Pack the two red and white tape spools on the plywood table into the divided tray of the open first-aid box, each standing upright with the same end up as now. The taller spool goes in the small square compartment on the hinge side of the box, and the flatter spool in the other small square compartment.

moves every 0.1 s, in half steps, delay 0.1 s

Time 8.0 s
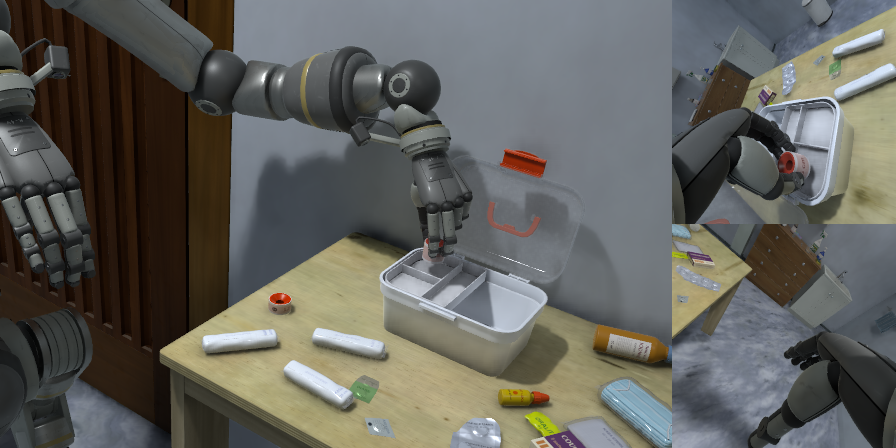C527 R443586404500600500571500430081t513490603i518589604m503590605r489590602l476588586e370548364 L538621481517599505474500597021t514479604i520446605m505444605r492464547l482465542e461591539

L500514500t500489497i499505499m500505498
L500508500t500496499i500502499m500502499
L500506500t500501500i500499500m500499500
hold
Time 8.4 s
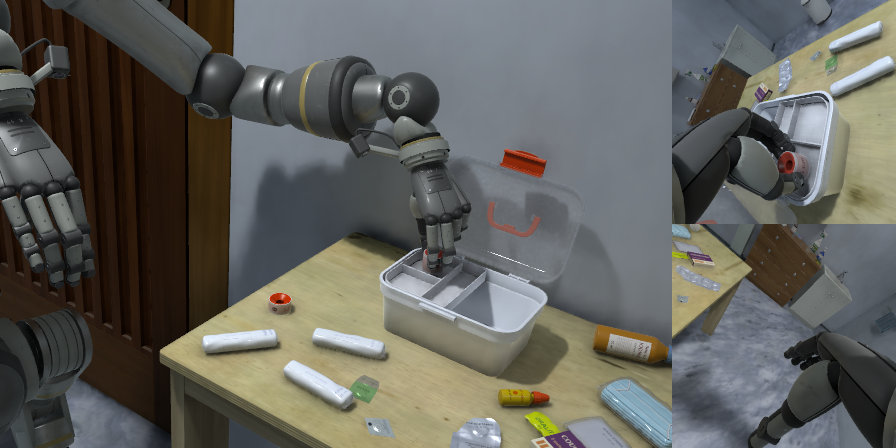C527 R443586404500600500571500430081t513490603i518589604m503590605r489590602l476588586e370548364 L538624481517599505474500597021t513479604i520445605m505444605r492464547l482465542e460591539

Li500499500m500499500
Lt500501500i500499500m500499500
Lt500503500i500497500m500497500
Lt500504500i500497500m500497500
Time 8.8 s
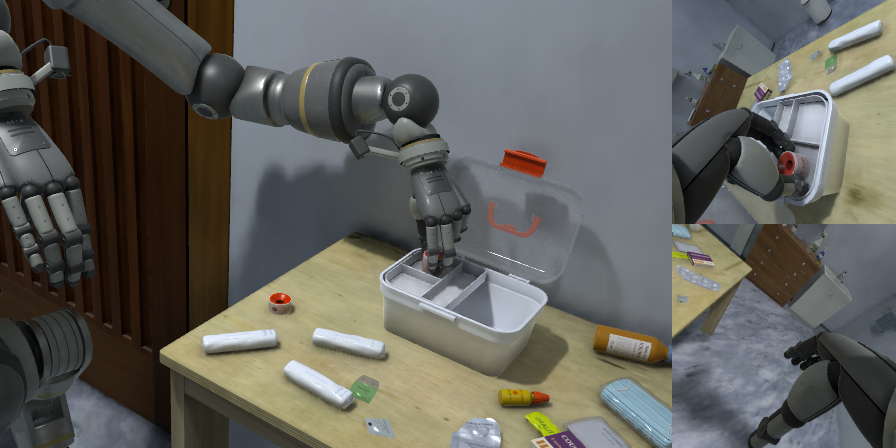C527 R443586404500600500571500430081t513490603i518589604m503590605r489590602l476588586e370548364 L538624481517599505474500597025t513481604i520444605m505442605r492464547l482465542e460592539

Lt500502500i500496500m500497500r500500501l500500501
L500498500r500503503l501503503
L497486499r500501505l500501504
L491470499i500498500m500499500r500501503l500501505
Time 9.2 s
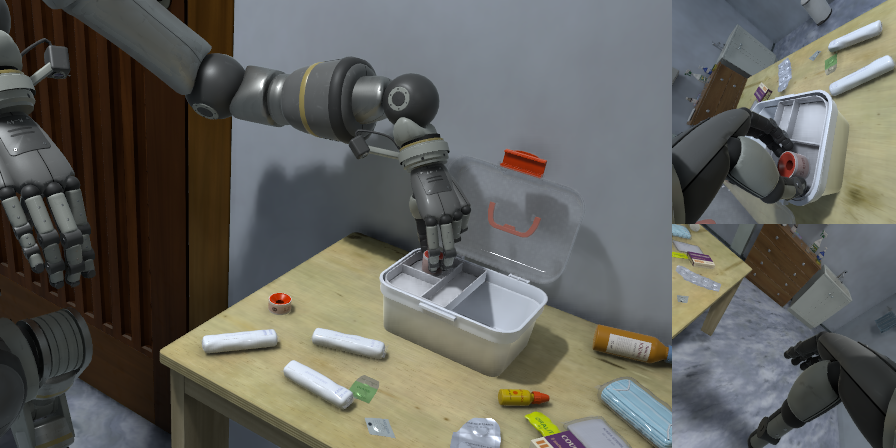C527 R443586404500600500571500430081t513490603i518589604m503590605r489590602l476588586e370548364 L538624481516599505474500597032t513483604i520439605m505439605r492466549l482466544e460592539

L471464497t499504500i500495500m500495500r500500502l500501504
L446466494499502503500t499507500i500492500m500492500r500500502e479508522
L425478491499504507500t500509500i500491500m500491500l500500501
L411492488497504510500t500506500r500500502l500500501
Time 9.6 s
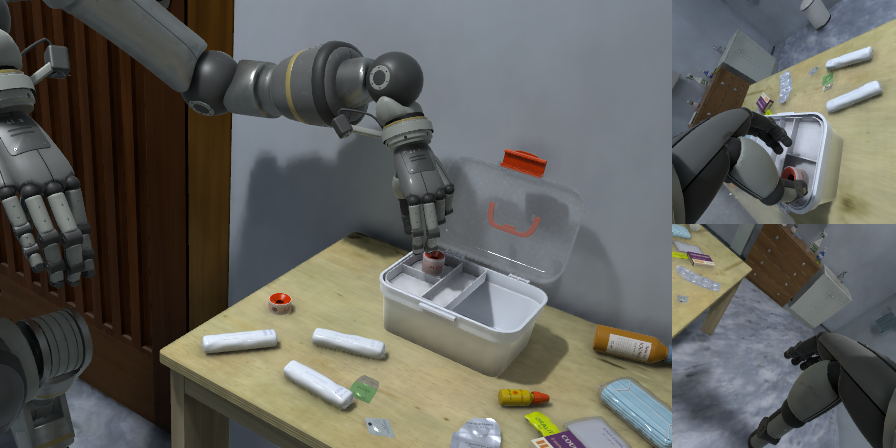C527 R443586404500600500571500430081t513490603i518589604m503590605r489590602l476588586e370548364 L530617480516599504475500597042t512488605i520433605m505433605r492466553l482467549e458592542

L405506489498504512500
L405516489496506512500r500500502
L407526488496506512500
L409536489498506512500
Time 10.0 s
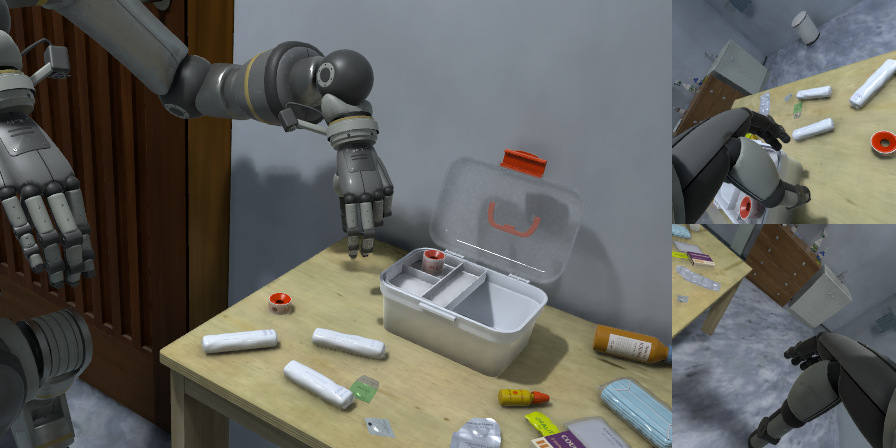C527 R443586404500600500571500430081t513490603i518589604m503590605r489590602l476588586e370548364 L509619478508600501479500598051t513492605i520429605m505429605r492466555l482467550e449596548

L418546490498506512500e445526509
L430552492497504510500e448526504
L450546494e458520504
L470536495499502503500e471512503
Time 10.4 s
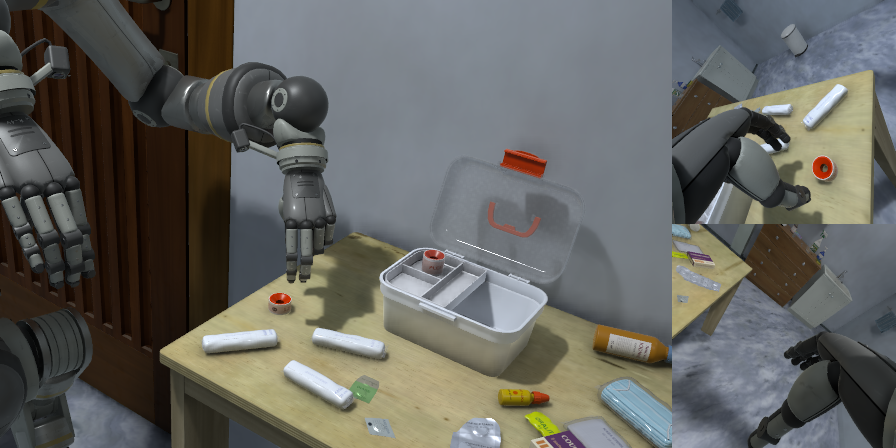C527 R443587404500600500571500430081t513490603i518589604m503590605r489590602l476588586e370548364 L492629476500600500482500598051t513493605i520428605m505429605r492466555l482467550e437601551

L486520497
L496508500
hold
hold
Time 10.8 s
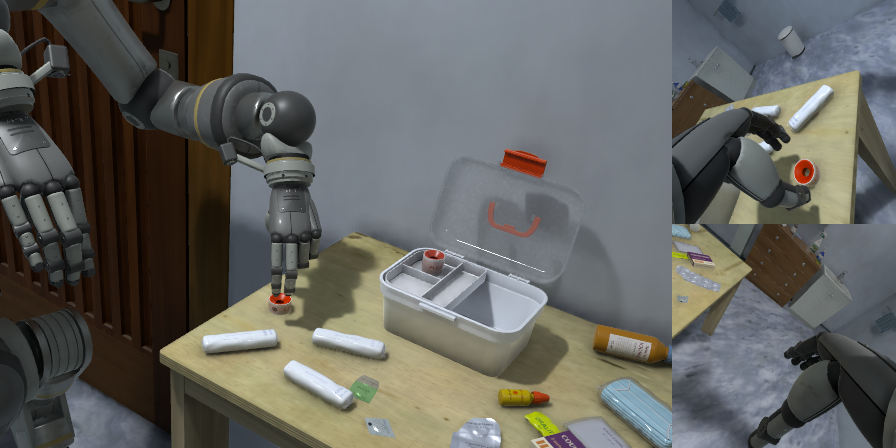C527 R443586404500600500571500430081t513490603i518589604m503590605r489590602l476588586e370548363 L490632476500600500483500598051t513493605i520428605m505429605r492466555l482467550e433603552

hold
hold
L500514500t500498500i499501500m500501500
L500528500t500493500i499504500m500503500r500500499
L498534501t500499500i500502500m500501500r499500500
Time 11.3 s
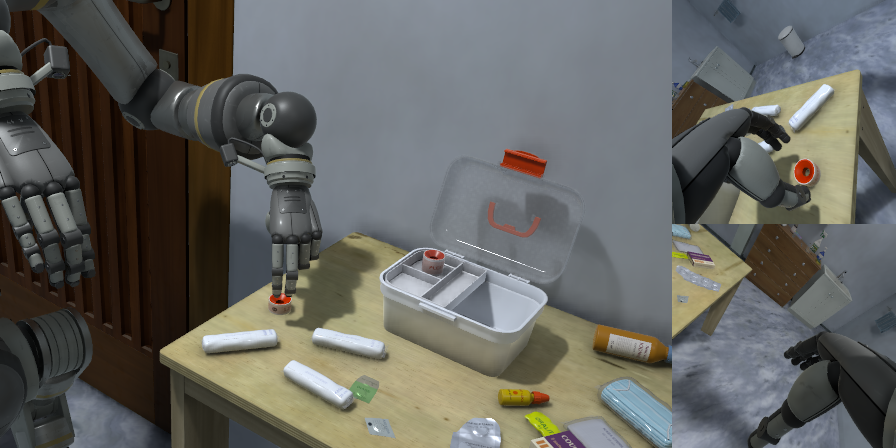C527 R443586404500600500571500430081t513490603i518589604m503590605r489590602l476588586e370548363 L490634476500600500483500598050t513492605i520429605m505429605r492466555l482467550e432603551

L500530500t500497500i500504500m500504500
L500524500t500496500i500505500m500505500r500500501
L500518500i500505500m500505500
L500510500t500496500i500505500m500505500
